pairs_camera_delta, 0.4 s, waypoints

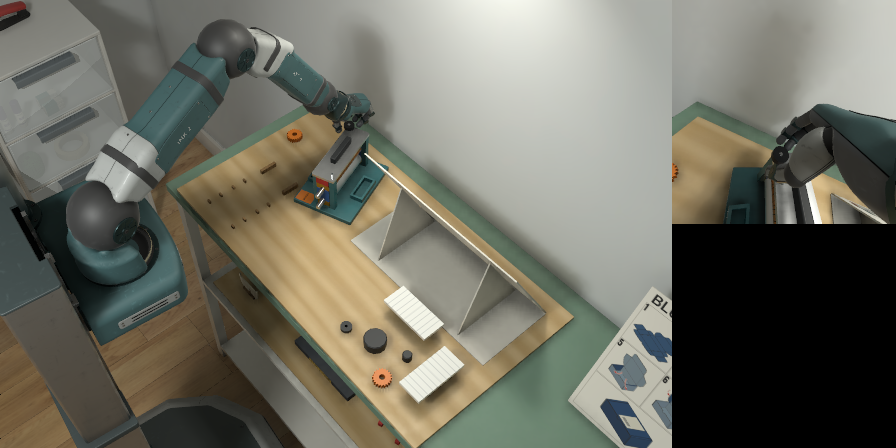R 30 -238 1877, -12 42 90, 85 -43 31, 35, tips 14 20 124, 21 70 125, 4 71 125. Base. Camera 1467, -2 -62 -78

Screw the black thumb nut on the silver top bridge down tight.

position x=+0 y=+0 z=+0 rotation rx=-0.1 ry=+0.2 rz=+0.2 grip=-2 thumb thumb_x=+0 thumb_y=+2 thumb_z=+0 index index_x=+0 index_y=+0 index_z=+0 middle middle_x=+0 middle_y=+0 middle_z=+0 | base forward=+0 left=+0 turn_left=+0.0
